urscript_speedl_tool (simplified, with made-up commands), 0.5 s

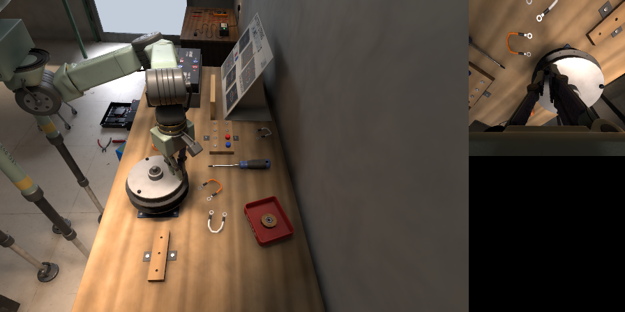R -111 518 428, 0 100 -1, -66 0 -75, 8. Camera 636, 5 73 68, 100 -7 0

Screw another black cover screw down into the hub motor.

speedl(in_tool([0.008, -0.011, 0.000, 0.00, 0.00, 2.25]), a=5)
rq_move(244)
